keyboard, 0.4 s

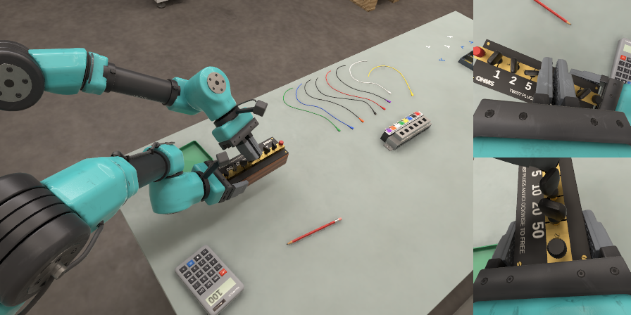R 31 716 493, 73 40 55, 60 0 -80, 70. L 77 646 513, 60 64 -47, -62 1 -78, 5. Camera 821, 5 79 61, 100 -6 0

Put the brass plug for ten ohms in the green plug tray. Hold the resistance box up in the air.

R> x10 L> q14 x5
